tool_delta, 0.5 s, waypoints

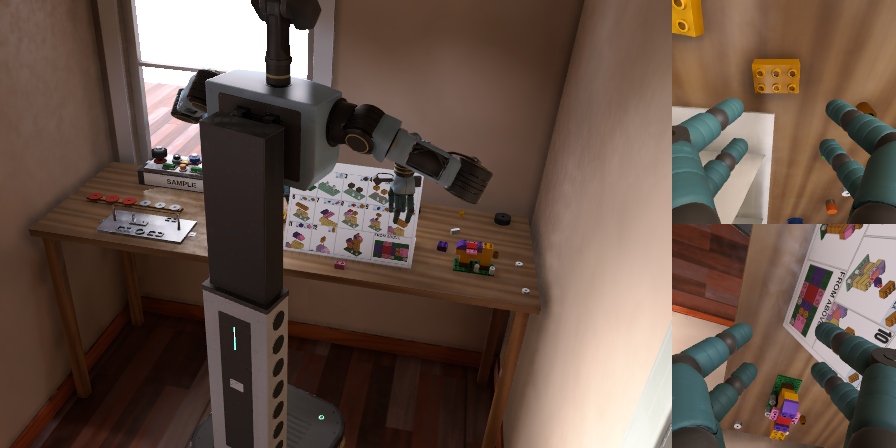R 233 902 1620, 0 100 0, -12 0 99, 47, tips 18 -31 131, 19 31 131, -19 31 131, -19 -31 131. L -124 1023 1911, 15 99 -1, 11 0 99, 61, tips 18 39 131, 19 -38 131, -19 -39 131, -19 39 131. Base. Camera 1904, 2 50 86, 100 -5 0

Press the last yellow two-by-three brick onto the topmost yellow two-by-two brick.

R500500500500500500499i500500500m500500500r500500500 L504495508501500501501t500500500i500500500m500500500r500501500 B500500500
